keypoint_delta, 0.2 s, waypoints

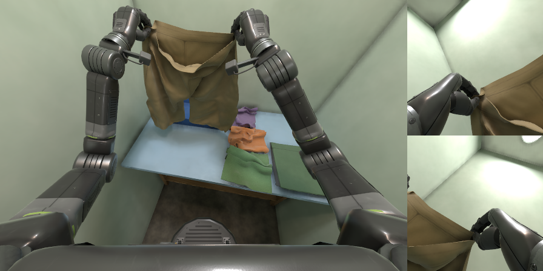R 101 126 529, -23 37 90, -9 -93 36, 0, tips 11 50 120, 21 51 124, 4 57 127, -12 50 122, -28 51 109. L -191 127 581, 21 38 90, -8 93 -37, 0, tips 15 -46 121, 18 -60 126, 4 -57 125, -12 -51 122, -28 -54 110. Base. Head 0 50. Camera 667, 0 77 64, 100 0 0

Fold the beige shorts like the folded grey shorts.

R500500498t508521488i498486493m501489493r500500500l500500500 L499500499500501501500501501t504477487i501522491m501509496r500500500l500500500 B500500500 E500500
